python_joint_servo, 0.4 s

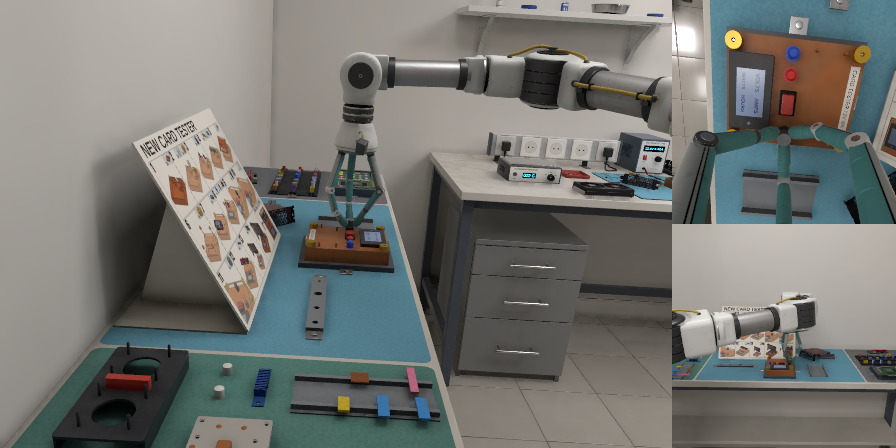R joints 103 55 -102 63 -86 88 -159, 641 -435 60, 1 -3 -100, 97 -24 2, 11, tips 0 -12 199, 11 6 199, -10 6 199. Torso joints 296. Base. Camera 486 633 398, 16 -94 -31, -98 -19 6
arm.servo_j([1.802, 0.967, -1.772, 1.108, -1.496, 1.534, -2.767])
arm.gripper.move(0.011)
arm.move_thumb(0.000, -0.012, 0.199)
arm.move_index(0.011, 0.006, 0.199)
arm.move_middle(-0.010, 0.006, 0.199)
torso.move(0.296)
base.move(0.000, 0.000, 0.000)

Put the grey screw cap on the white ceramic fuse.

arm.servo_j([1.800, 0.966, -1.773, 1.107, -1.495, 1.532, -2.714])
arm.gripper.move(0.000)
arm.move_thumb(0.000, -0.004, 0.197)
arm.move_index(0.001, 0.001, 0.195)
arm.move_middle(0.000, 0.000, 0.195)
